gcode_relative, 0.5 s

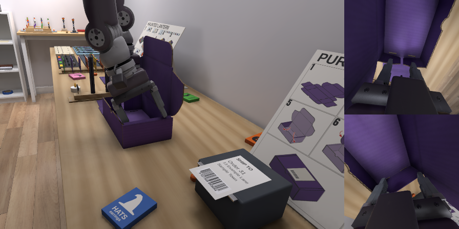R 458 -84 62, 39 -19 -90, 91 -11 41, 83. L 453 115 71, 0 0 -100, -100 -1 0, 48. Base. Camera 267 -589 318, 42 81 -40, 90 -44 6

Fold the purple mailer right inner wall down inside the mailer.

T1 G91 G1 X-5.1 Y-2.3 Z-17.5 A0.1 B0.1 C0.1 S82.5
T2 G91 G1 X-0.7 Y0.4 Z0.4 A0.0 B0.0 C0.0 S47.8
